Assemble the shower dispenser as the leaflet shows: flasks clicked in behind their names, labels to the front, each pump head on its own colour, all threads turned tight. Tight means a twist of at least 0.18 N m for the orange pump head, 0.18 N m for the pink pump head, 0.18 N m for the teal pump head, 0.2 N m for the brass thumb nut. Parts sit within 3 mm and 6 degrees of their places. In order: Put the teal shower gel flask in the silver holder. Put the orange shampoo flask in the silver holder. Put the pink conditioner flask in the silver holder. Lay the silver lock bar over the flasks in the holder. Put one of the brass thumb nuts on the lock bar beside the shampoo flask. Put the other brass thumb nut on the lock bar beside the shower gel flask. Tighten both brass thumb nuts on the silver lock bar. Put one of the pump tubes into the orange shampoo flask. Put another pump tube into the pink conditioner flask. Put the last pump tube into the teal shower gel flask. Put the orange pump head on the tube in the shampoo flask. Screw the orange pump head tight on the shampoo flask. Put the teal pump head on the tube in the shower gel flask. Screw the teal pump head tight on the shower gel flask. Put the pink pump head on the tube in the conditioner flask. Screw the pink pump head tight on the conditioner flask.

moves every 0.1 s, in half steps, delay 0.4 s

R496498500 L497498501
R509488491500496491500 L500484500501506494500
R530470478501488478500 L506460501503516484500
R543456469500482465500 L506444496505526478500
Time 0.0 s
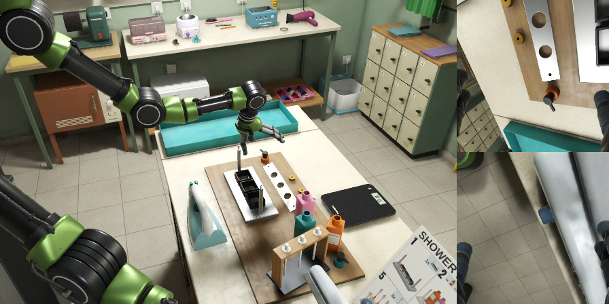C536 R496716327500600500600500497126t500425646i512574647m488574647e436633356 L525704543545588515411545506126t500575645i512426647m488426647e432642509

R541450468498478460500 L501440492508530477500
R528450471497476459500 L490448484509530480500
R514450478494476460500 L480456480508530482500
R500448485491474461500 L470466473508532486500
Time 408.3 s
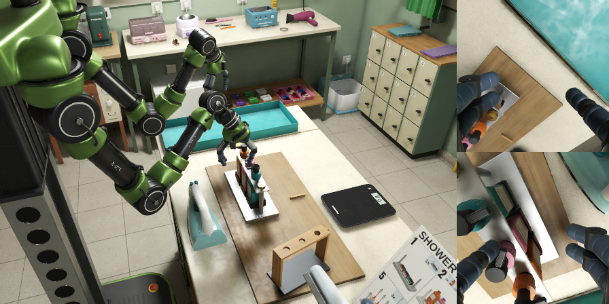C536 R502698513500600500400500504068t500457645i512542646m488542647e432689462 L484672590501600500557500582069t500544646i512457647m488457647e421682557

R529530533502454500500t500499500
R518528539502456498500
R507520530500468498500
hold
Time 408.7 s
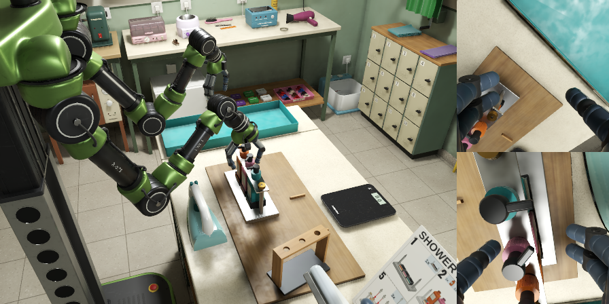C536 R509701514500600499403500477069t500457645i512542646m488542647e435688461 L484672590501600500557500582069t500544646i512457647m488457647e421682557

R499502504
hold
hold
R500498498t500504500i500496500m500496500
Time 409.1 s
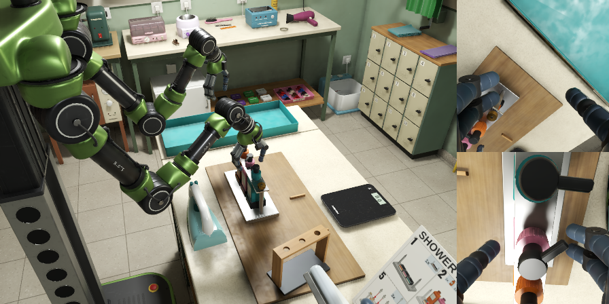C536 R513705520500600499411500455069t500456645i512542646m488542647e437687462 L484672590501600500557500582069t500544646i512457647m488457647e421682557

Rt500505500i500495500m500495500
R500498498t500505500i500495500
Rt500505500i500495500m500495500
Rt500505500i500495500m500495500
R498498498t500505500i500495500m500495500
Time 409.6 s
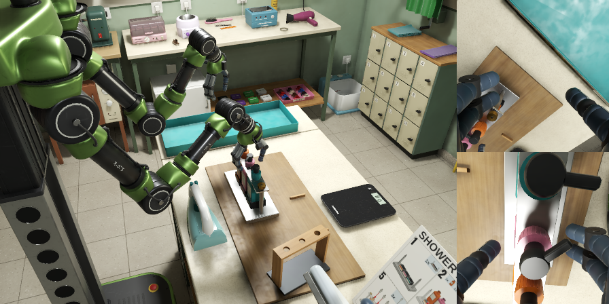C536 R513705520500600500411500454066t500458645i512541647m488541647e437687462 L484672590501600500557500582069t500544646i512457647m488457647e421682557

Rt500505500i500495500m500495500
Rt500505500i500495500m500494500
Rt500505500i500495500m500494500
Rt500505500i500495500m500494500
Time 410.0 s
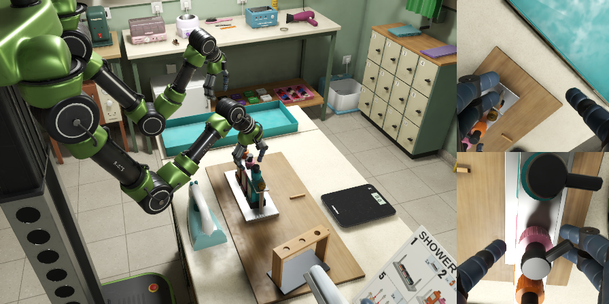C536 R513705520500600500411500454054t500464646i512535647m488535647e437687462 L484672590501600500557500582069t500544646i512457647m488457647e421682557

Rt500505500i500495500m500494500
Rt500505500i500495500m500494500
Rt500505500i500495500m500494500
Rt500505500i500495500m500494500
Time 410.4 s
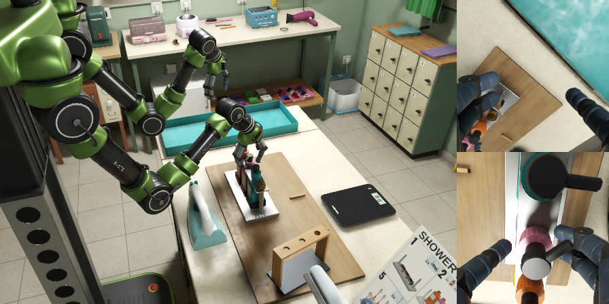C536 R513705520500600500411500454042t500470646i512530647m488529647e437687462 L484672590501600500557500582069t500544646i512457647m488457647e421682557

Rt500505500i500495500m500499499
Rt500505500i500499500
Rt500507498i500495499m500493498
Rt500512496i500490497m500487497
